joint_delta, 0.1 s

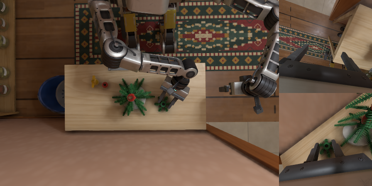R joints 112 -8 -109 80 -107 96 118, 517 25 865, 62 -41 -67, -55 -83 0, 41. L joints 110 53 -90 83 -79 107 -148, 476 318 923, 0 0 -100, 0 -100 0, 110. Torso joints 221. Camera 478 -62 1836, -1 -2 -100, 7 100 -3

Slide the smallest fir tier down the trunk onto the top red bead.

R483500487499487488508500
